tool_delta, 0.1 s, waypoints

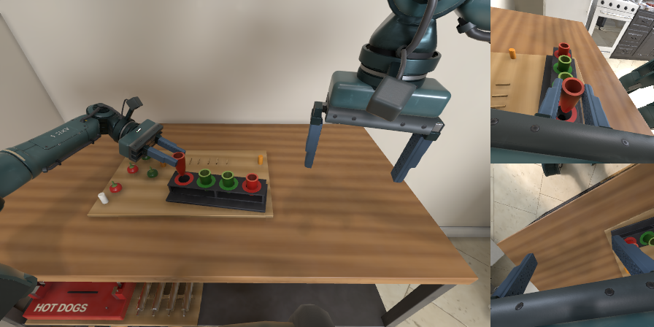R 154 209 244, 0 100 0, -97 0 25, 110. L -174 353 443, 89 36 -27, -29 -1 -96, 30. Base. Camera 482, 0 65 76, 100 0 0

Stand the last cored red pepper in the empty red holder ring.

R499501500 L496500502499499501498 B500499500
